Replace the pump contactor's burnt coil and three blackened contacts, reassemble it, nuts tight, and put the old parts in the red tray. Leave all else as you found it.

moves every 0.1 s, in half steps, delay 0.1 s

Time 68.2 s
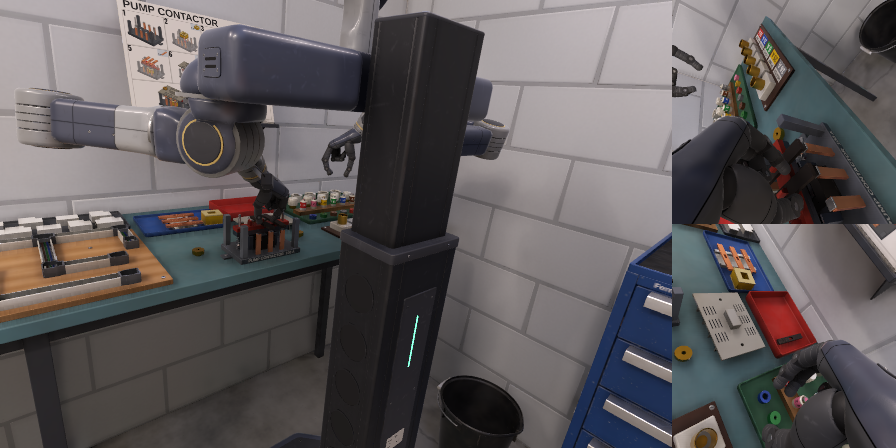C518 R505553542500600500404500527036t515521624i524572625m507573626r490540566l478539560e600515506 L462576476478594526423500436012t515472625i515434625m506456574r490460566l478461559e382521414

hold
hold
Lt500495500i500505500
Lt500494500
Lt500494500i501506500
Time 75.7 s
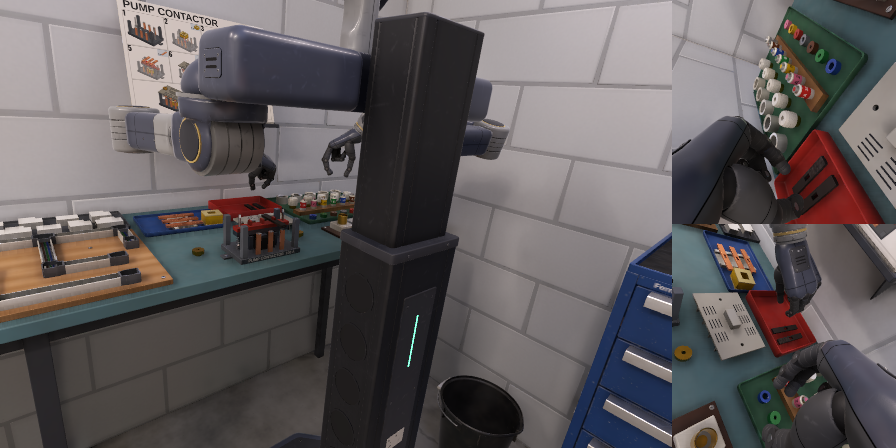C518 R505553542500600500404500527036t515521624i524572625m507573626r490540566l478539560e600515505 L444571548475590536422504437012t515472625i515434625m506456574r490459565l479461559e399524448

L538488398495500497500e468474457
L538490398493500498500e473480460
L540486399493500498500e477478462
L540488397e480480462
L540490397496500498500e483484465
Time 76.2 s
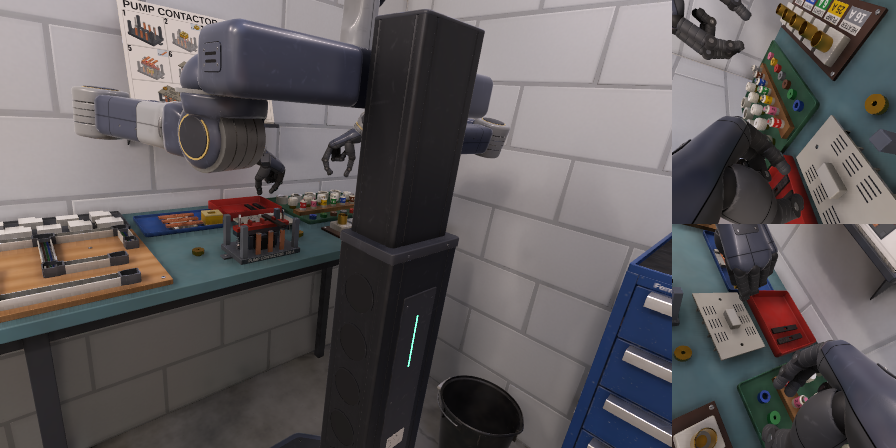C518 R505553542500600500404500527036t515521624i524572625m507573626r490540566l478539560e600515505 L455567517476592532423502437012t515472624i515434625m506456574r490460566l479461559e389515433

L538488398495500497500e489482469
L540486399493500498500e492478475
L540490399493500498500e492488478
L540492399e493492482
L532510414496500498500e496500490
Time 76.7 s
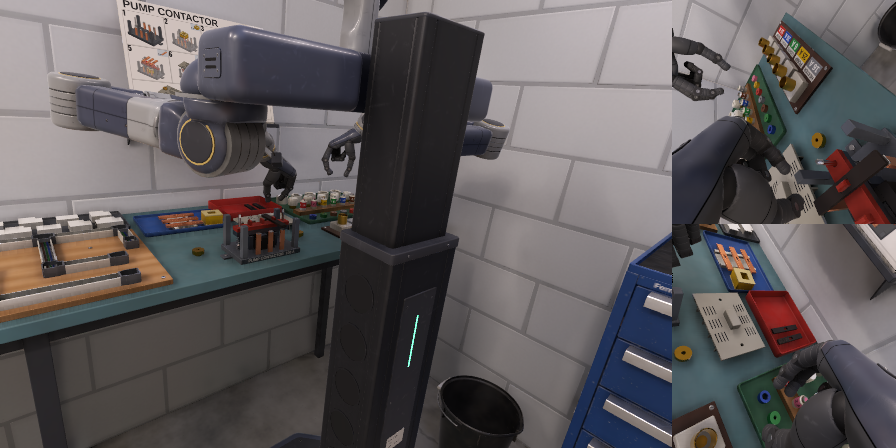C518 R505553542500600500404500527036t515521624i524572625m507573626r490540566l478539560e600515506 L466565490478593528423501437012t515472624i515434625m506456574r490460566l479461559e386511426

L519532446
L509536474
hold
hold
L502500499
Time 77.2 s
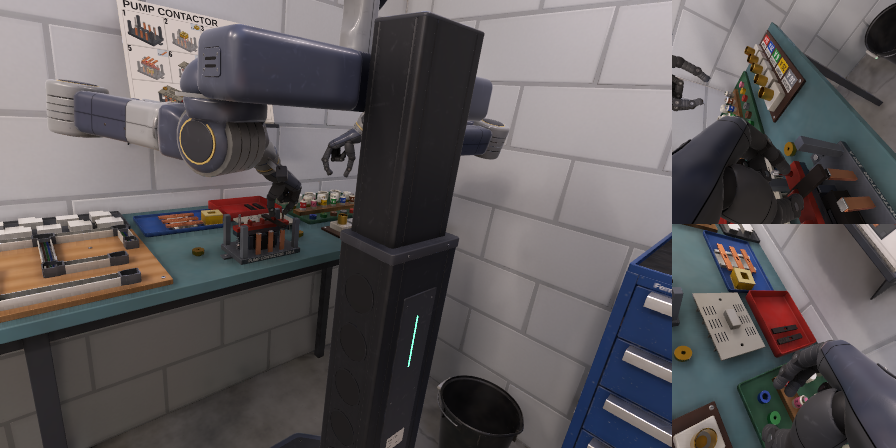C518 R505553542500600500404500527036t515521624i524572625m507573626r490540566l478539560e600515506 L468570482478594527423500437012t515472624i515434625m506456574r490460566l479461559e386515426

hold
hold
L499512496500498500500
L499526493499496498500
L500530494
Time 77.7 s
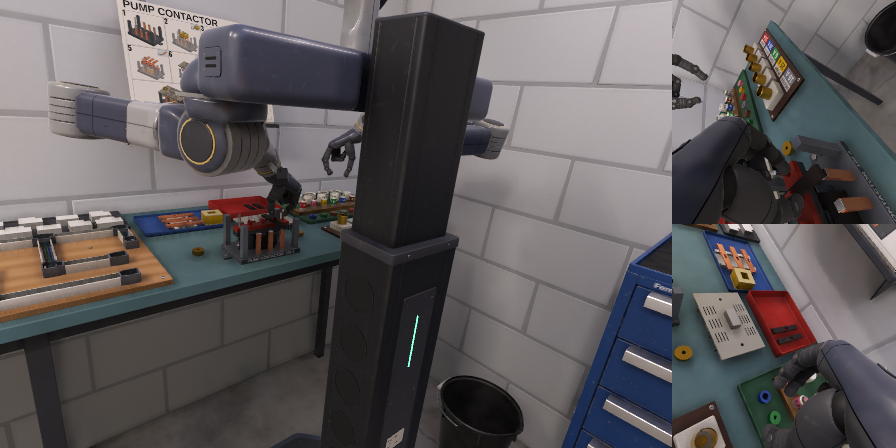C518 R505553542500600500404500527036t515521624i524572625m507573626r490540566l478539560e600515506 L468573482478594526423500436012t515472624i515434625m506456574r490460566l479461559e386516426

L499526496
L500516497
hold
hold
Lt500496500i500504500
Lt500495500
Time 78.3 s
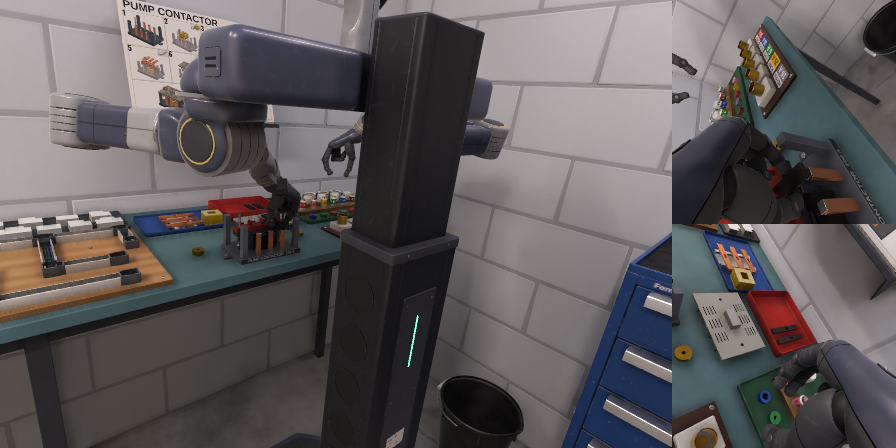C518 R505553542500600500404500527036t515521624i524572625m507573626r490540566l478539560e600515506 L469577482478594526424500435012t515472624i515434625m506456574r490460566l479461559e386521426

Lt500495500i500504500
Lt500495500i501505500
Lt500495500
Lt500495498i500505498
Lt501485494i502515494m500500498r500500498l500500498
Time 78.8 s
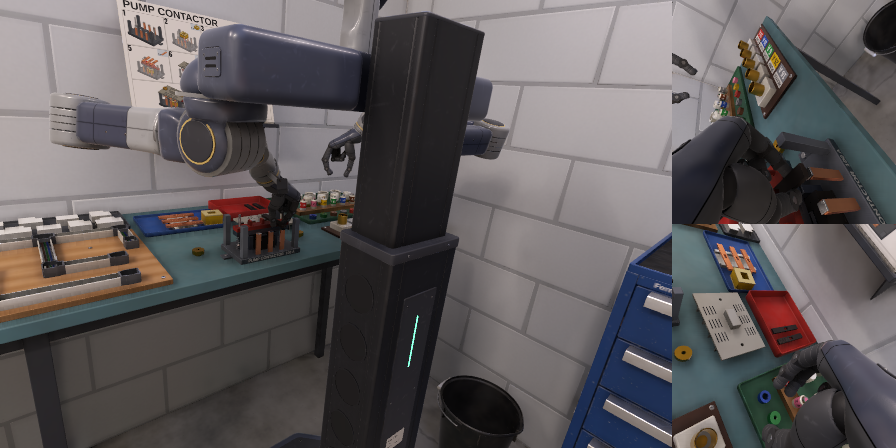C518 R505553542500600500404500527036t515521624i524572625m507573626r490540566l478539560e600515506 L469577482478594526424500435004t515467625i516439626m506456574r490460566l479461559e386521426

Lt503475489i504524489m500500497r500500497
Lt503473488i505525488l501500497
Lt503474489i503526488m500500497r500500497
Lm500500497r500500497l501499498
Lm500500497l501499498
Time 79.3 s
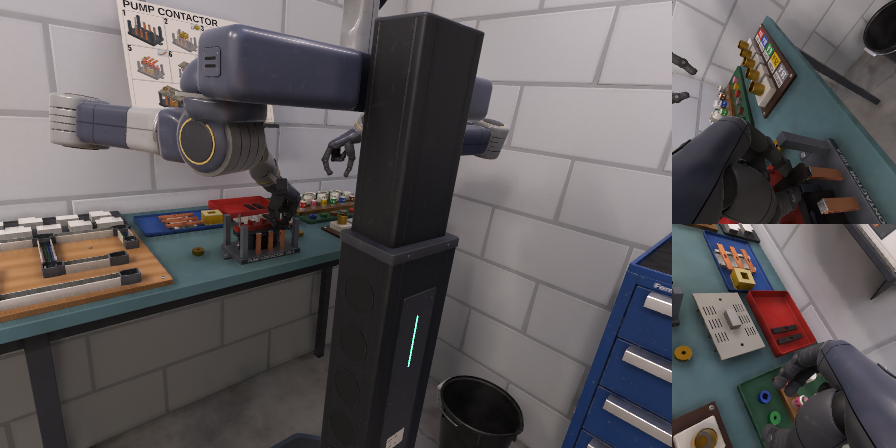C518 R505553542500600500404500527036t515521624i524572625m507573626r490540566l478539560e600515506 L468577482478594526424500435002t515465624i517440625m506456571r490460563l479461556e386521426

Lt504474489m500500497r500500497l500500498
Lm501500497l500500498
L502498496503500503500
L502498496505500506500m500500497r500499498l500499498
L502500496505502506500
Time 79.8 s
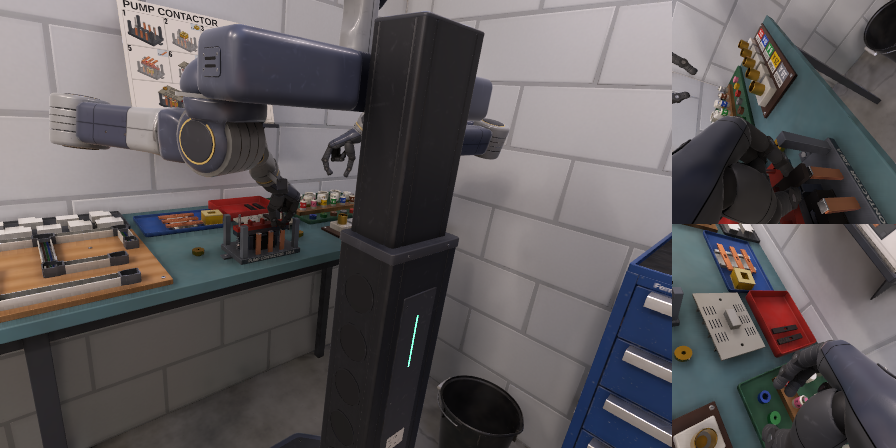C518 R505553542500600500404500527036t515521624i524572625m507573626r490540566l478539560e600515506 L468577482477594526424500435002t515465624i519441625m507456566r490460559l479460553e386521427

L500498497505502503500
L500498497507500505500t505474489m500499498r499499499l500499499e502494506
L500496497507500505500e504492507
L503480497e502484506
Re497496500 L500460500r500499499e500470500
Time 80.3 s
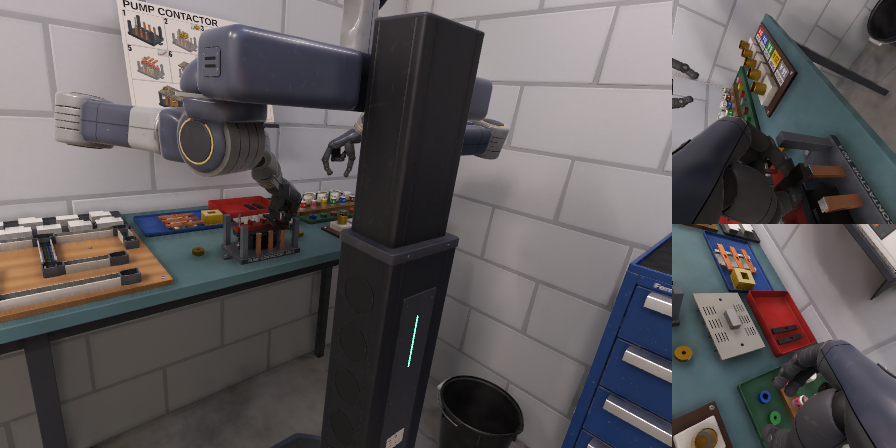C518 R505553542500600500404500527036t515521624i524572625m507573626r490540566l478539560e600515506 L468577482473591532424500435003t516465624i519441625m506455563r490459557l478458551e387520428

L494446508
L486442523
L472460550
L461488577
L453504589e500502503
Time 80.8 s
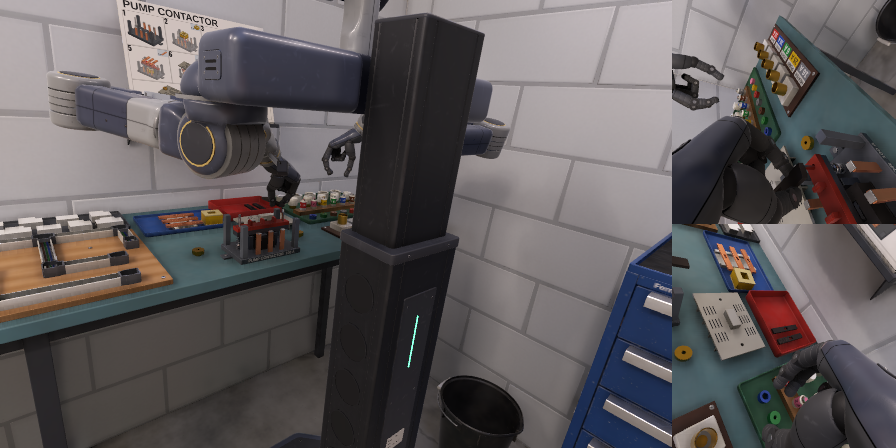C518 R505553542500600500404500527036t515521624i524572625m507573626r490540566l478539560e600515505 L464565490473591532423500436003t516465624i519441625m506455563r490458556l478458551e386512426

Re498504504 L453510589e505502512
L454512587
L454512587t505473488r500499499
L453510586501500502500
L453510586e515514532
